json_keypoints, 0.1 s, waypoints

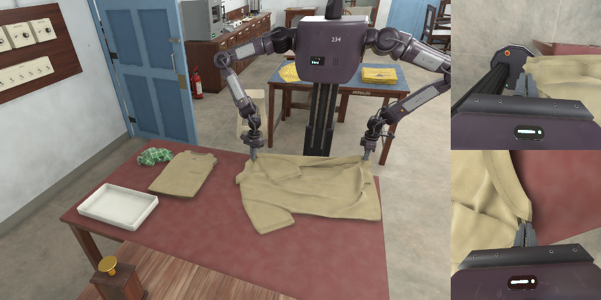R 261 -309 48, 18 1 -98, -31 -95 -6, 3. L 88 267 58, 0 -1 -100, 100 3 0, 3. Base. Camera 1441 125 932, -74 -38 -55, -41 91 -7
{"right": {"points": [240.2, -310.0, 165.9, 265.0, -298.4, 48.5, 258.0, -320.2, 47.1]}, "left": {"points": [87.7, 267.6, 178.0, 99.7, 267.1, 58.1, 76.6, 266.4, 58.0]}, "base": [0.0, 0.0, 0.000]}

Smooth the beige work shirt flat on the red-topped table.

{"right": {"points": [240.3, -311.3, 165.7, 265.4, -301.3, 48.4, 259.2, -320.3, 47.2]}, "left": {"points": [73.7, 268.6, 169.8, 83.9, 268.9, 49.8, 63.9, 268.3, 49.8]}, "base": [0.0, -0.5, 0.000]}
